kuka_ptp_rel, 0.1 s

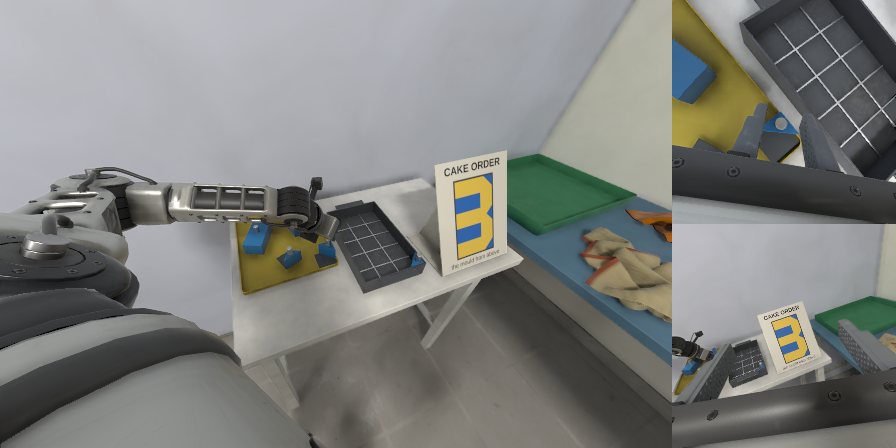R joints 6 37 60 136 -76 84 -12, 329 -321 432, 80 60 -7, 60 -80 2, 110. L joints 43 70 -63 119 -142 62 62, 461 311 95, 57 5 -82, 9 -100 0, 36. Torso joints 464. Head 34 42. Camera 109 47 523, 62 42 -67, 56 -83 0

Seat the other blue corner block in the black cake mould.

R: PTP_REL {A1 -0.02, A2 -0.03, A3 0.08, A4 0.04, A5 0.04, A6 0.03, A7 0.00}
L: PTP_REL {A1 -0.35, A2 -0.14, A3 -0.76, A4 -0.40, A5 -0.99, A6 -0.78, A7 0.63}
